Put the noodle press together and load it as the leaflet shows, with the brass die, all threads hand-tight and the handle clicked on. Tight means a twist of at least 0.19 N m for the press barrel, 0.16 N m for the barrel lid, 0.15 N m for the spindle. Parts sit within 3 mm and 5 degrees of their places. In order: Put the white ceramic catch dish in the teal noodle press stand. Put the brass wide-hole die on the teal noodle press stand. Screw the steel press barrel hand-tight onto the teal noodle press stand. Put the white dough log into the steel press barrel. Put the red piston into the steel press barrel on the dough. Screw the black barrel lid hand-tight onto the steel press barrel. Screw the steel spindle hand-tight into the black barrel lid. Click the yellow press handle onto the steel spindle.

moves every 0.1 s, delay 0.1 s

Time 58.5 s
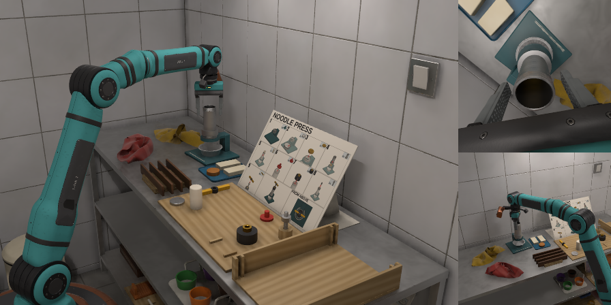C521 R481644725500600500401500489076

R500499498500437500500
R499498498500438500500
R499498499500438501500
R499498499500438501500
R500499499500438500500
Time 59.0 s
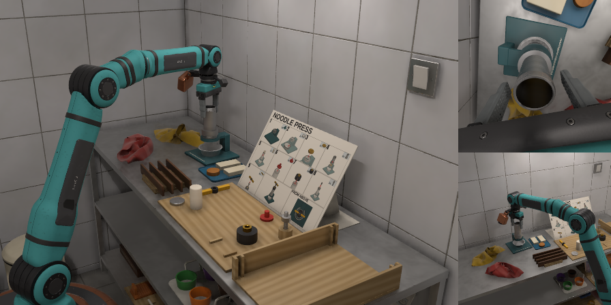C521 R481644725500600500466500406076

R500499499500446500500
R500498499500466500500
R499498499500486500460
R499498499500498500460
R499498499500501500460
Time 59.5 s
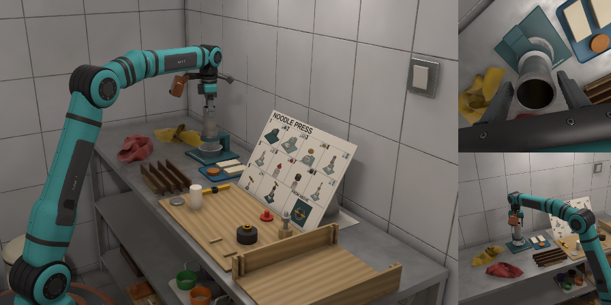C521 R481645725500600500516500401050

R499498499500501500490
R499498499500509500490
R499498499500530500490
R499498499500550500500
R499498499500561500500
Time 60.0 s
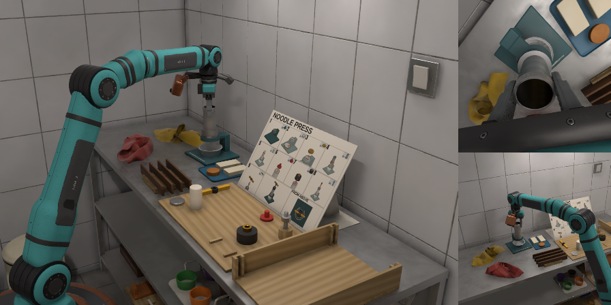C521 R481645725500600500493500400051

R499498499500563500500
R499498499500563500500
R499498499500563500500
R499498499500563500500
R499498499500563500500
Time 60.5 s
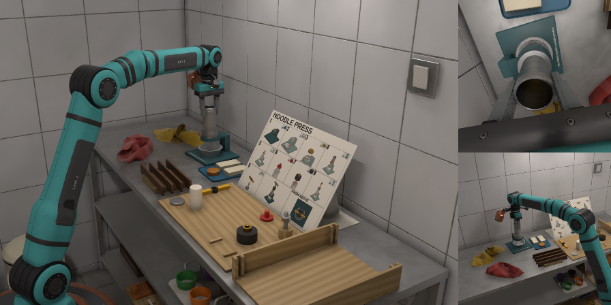C521 R481645725500600500407500463050

R499498499500564500500
R499498499500564500500
R499498499500563500500
R499498499500563500500
R499498499500563500500
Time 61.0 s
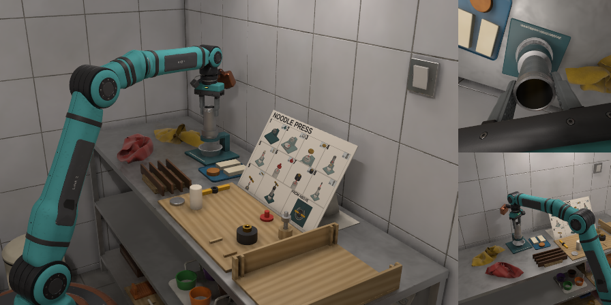C521 R481645725500600500420500560050

R499498499500564500500
R499498499500563500500
R499498499500563500500
R499498499500563500500
R499498499500564500500
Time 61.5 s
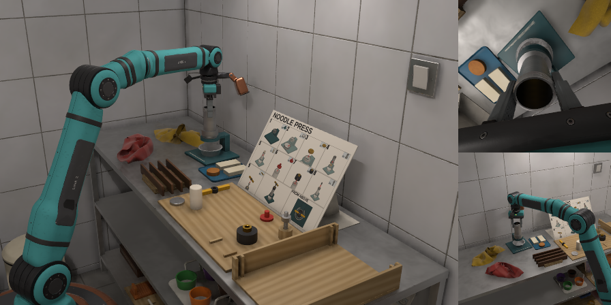C521 R481645725500600500510500600050

R499498499500564500500
R499498499500563500500
R499498499500563500500
R499498499500563500500
R499498499500557500500
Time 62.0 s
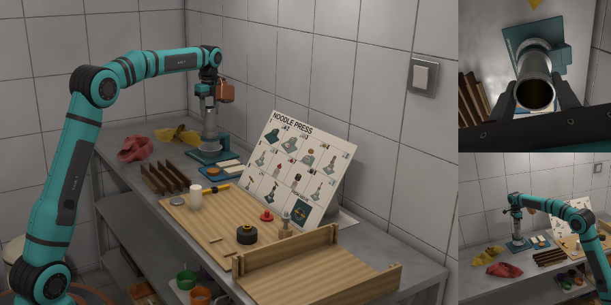C521 R481645725500600500590500543050

R499498499500536500500
hold
R499498499500503500500
hold
hold
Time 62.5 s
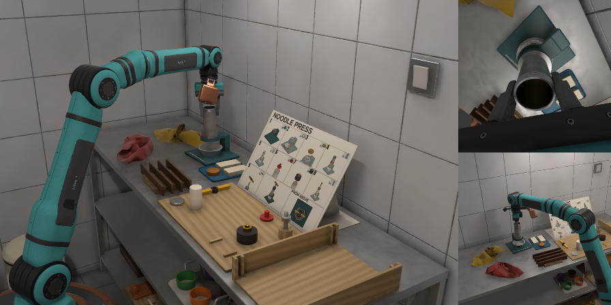C521 R481645725500600500599500512050

R499498499500500500525
hold
hold
R500499499
R500499499500493500500
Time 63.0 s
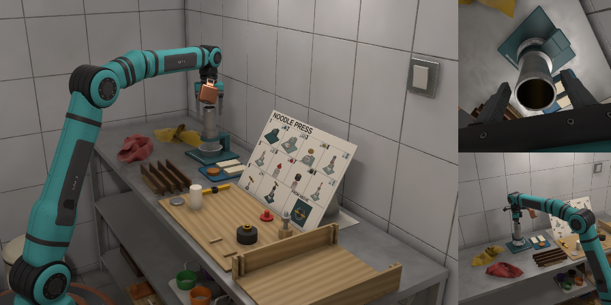C521 R481645725500600500599500512075

R500499499500473500500
R499498499500452500500
R499498499500440500500
R499498499500438499500
R500498499500438499500
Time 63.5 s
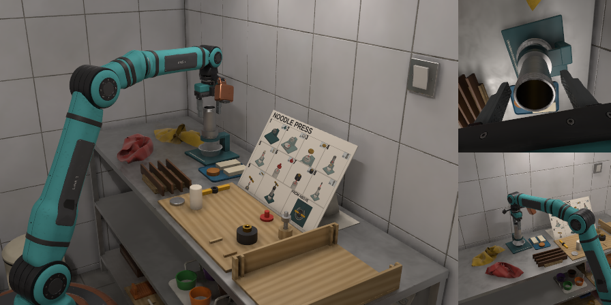C521 R481645726500600500569500573075

R499498498500437500500
R499498498500437500500
R499499499501437500500
R500498499501438500500
R500498499501438500500
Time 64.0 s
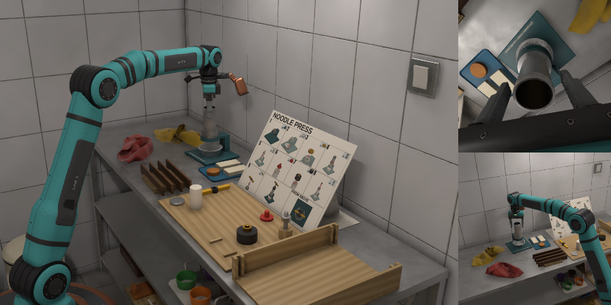C521 R481645726500600500474500597075

R500498498500438500500
R499499498500437500500
R499499499500437500500
R499498499501437500500
R500498499501438500500
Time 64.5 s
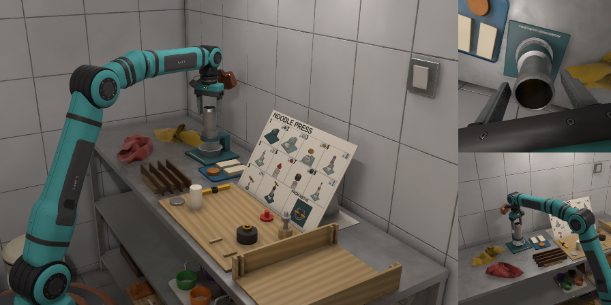C521 R481645726500600499404500529075

R500498498501438500500
R500499499500438500500
R499498499500437500500
R499498499500437500500
R499498499500438501500
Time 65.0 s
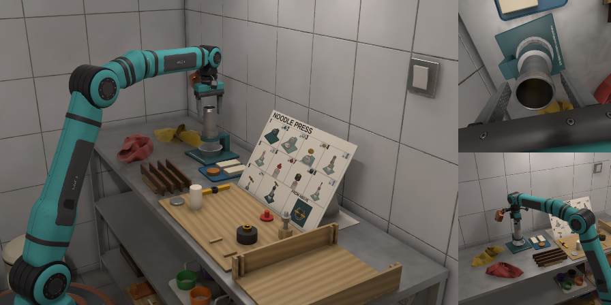C521 R481645725501600500418501442075

R500499499499438501500
R500499499499444500460
R500498499500464500460
R499498498500485500460
R499498499500498500460
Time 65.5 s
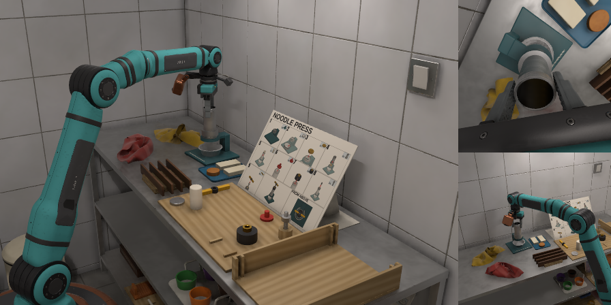C521 R481645725500600500487500401051

R500498499500501500490
R500498499500501500490
R500498499500507500490
R500498499500528500500
R500499499500549500500
R499499499500562500500
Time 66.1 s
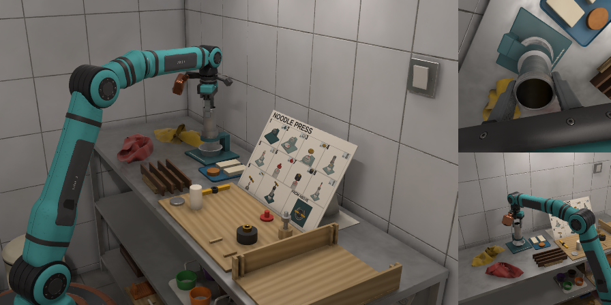C521 R481645725500600500475500403051

R499499499500565500500
R499499499500565500500
R499499499500565500500
R500499499500565500500
R499499499500565500500
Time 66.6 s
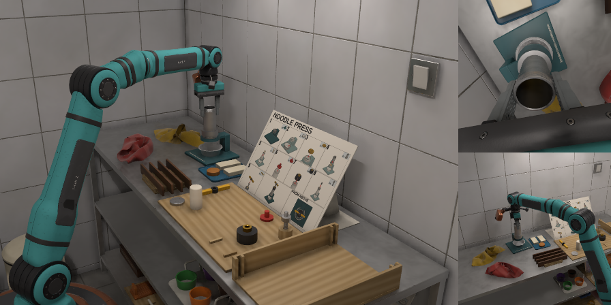C521 R481645725500600500402500481051

R499499499500565500500
R499499499500564500500
R499499499500564500500
R499499499500564500500
R499499499500565500500
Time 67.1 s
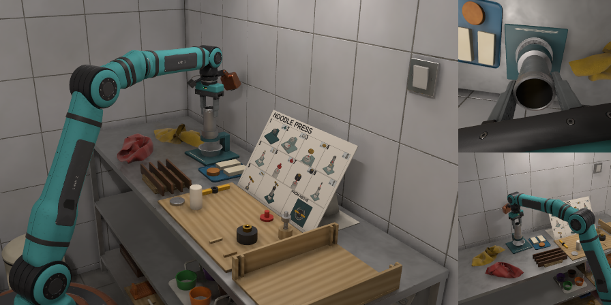C521 R481645725500600500434500575051

R499499499500565500500
R499499499500565500500
R499499499500564500500
R499499499500564500500
R499499499500565500500
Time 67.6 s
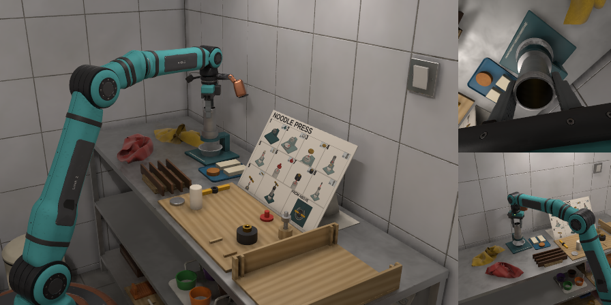C521 R481645725500600500523500597051

R499499500500565500500
R499499500500565500500
R499498500500561500500
R499498500500552500500
R499498500500540500500
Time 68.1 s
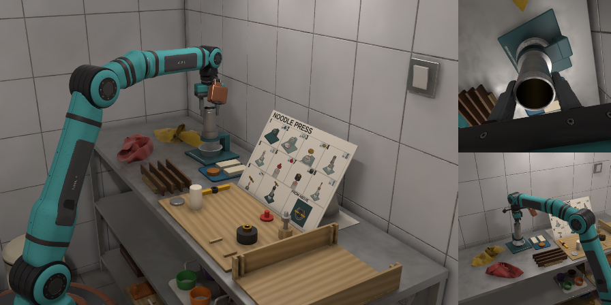C521 R481646725500600500598500522051

R499498500500530500500
R499498499500522500500
R499498499
R499498499500506500500
hold
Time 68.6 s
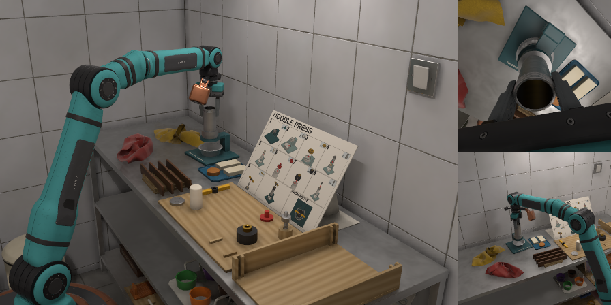C521 R481646725500600500599500484050

hold
R499498499500506500500
R499498499501512500500
R499498499501516500500
R499498499501517500500
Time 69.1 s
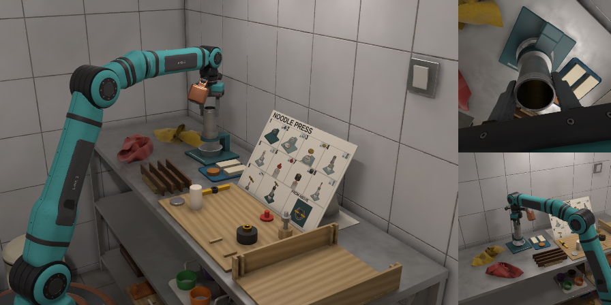C521 R481646726500600500597500476050

R499498499500513500500
hold
hold
hold
R499499498500501500525
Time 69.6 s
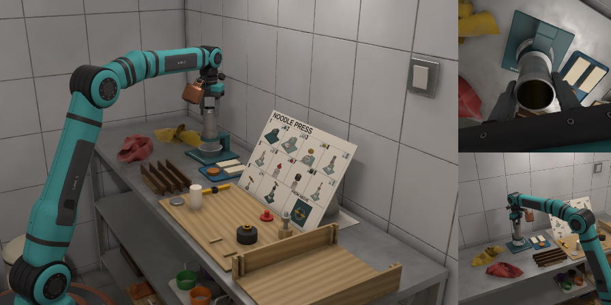C521 R481646726500600500593500464051

hold
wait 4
R499498499
hold
R499497498
hold
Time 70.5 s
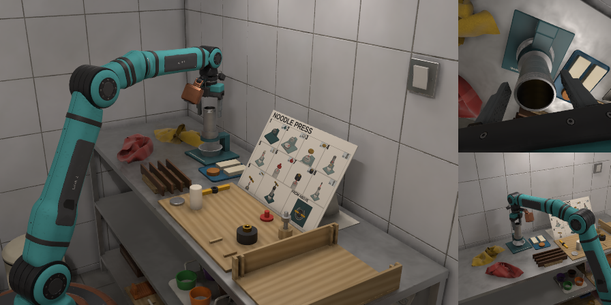C521 R481646725500600500593500463076

hold
hold
R499489499500497500500
R499479498500493500500
R499470497500490500500
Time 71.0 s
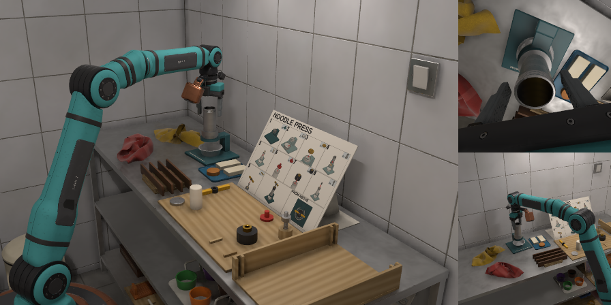C521 R481642725500600500594500466076

R499469494500488500500
R499476481500485500500
R498485465500482500482
R496494446501476500500
R495501434501470500500
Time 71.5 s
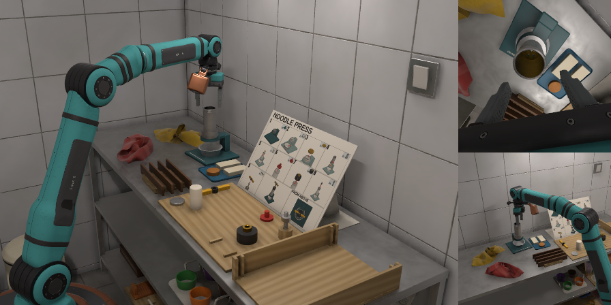C521 R481634714500600500600500492057

R495507427500466499500
R495510426499464499500
R495512426499462499500
R495514427500461500500
R495515426500460500500
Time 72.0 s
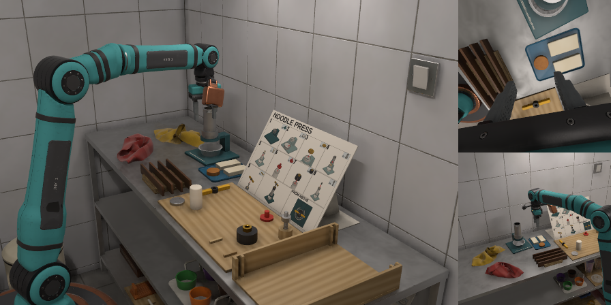C521 R479639681500600501587500549058

R495516427499460499500
R495517427499460499500
R495518428499461499500
R495519428500462500500
R495520429500463499500
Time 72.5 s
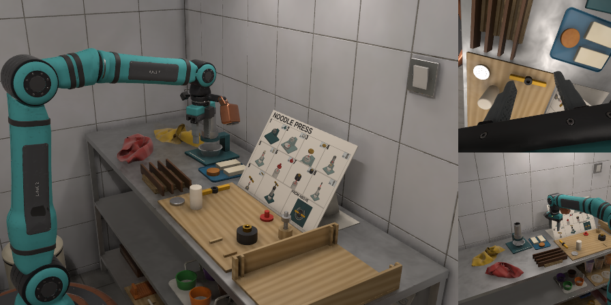C521 R477648648500600501541500591058

R495521429500464499500
R495522430499466499500
R496522433499469499500
R496522438499473499500
R497517452499480500500
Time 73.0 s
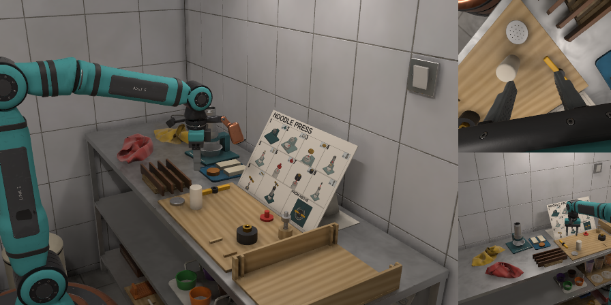C521 R475658617500600501489499599058

R497513466499487500500
R499506483499493500500
hold
hold
hold
